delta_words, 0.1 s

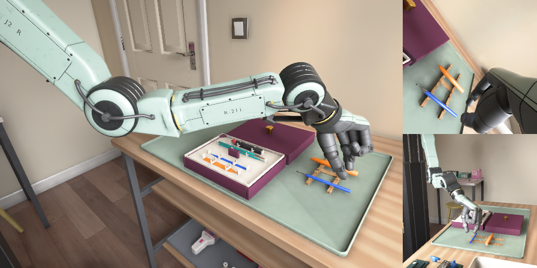R 311 346 475, 28 94 -21, 76 -8 65, 8, tips 19 37 149, 21 75 150, 8 53 89, -13 49 79. Camera 422, -3 45 89, 100 7 0

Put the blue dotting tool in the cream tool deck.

R down 1 away 1 tipaway 0t500500500i500500500m500500500r500500500
